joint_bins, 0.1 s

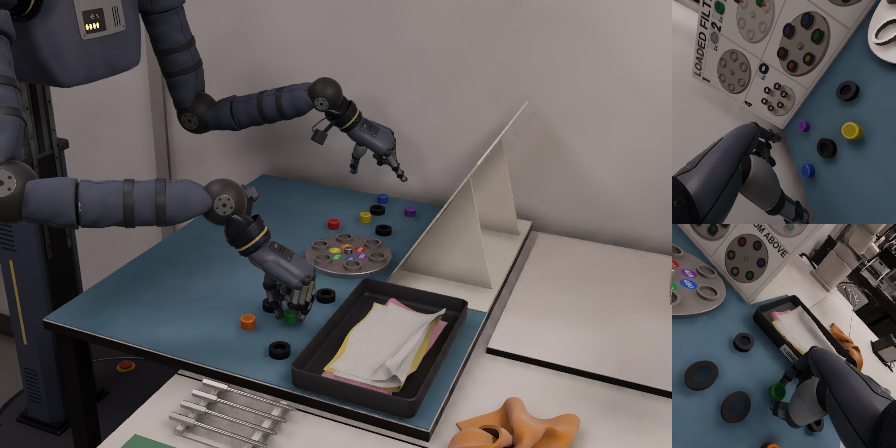R joints 27 27 -44 83 23 -53 24, 579 -154 22, 0 0 -100, 96 27 0, 11, tips 16 27 124, 15 61 125, 6 45 62, -10 43 56, -22 42 51. L joints 7 10 5 100 -11 -69 -9, 531 380 78, -2 42 -91, -100 -5 0, 71, tips 15 12 123, 15 -104 124, 6 -43 75, -10 -40 66, -21 -39 60. Torso joints 771. Base. Camera 1059 -1116 670, -35 84 -41, 92 40 2

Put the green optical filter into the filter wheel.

129 129 128 131 129 125 128 0 128 128 128 128 128 128 128 128 128 128 128 128 128 128 128 128 128 128 128 128 128 128 186 128 128 128 128 128 128 128 128 128 128 128 128 128 128 128 128 128 128 128
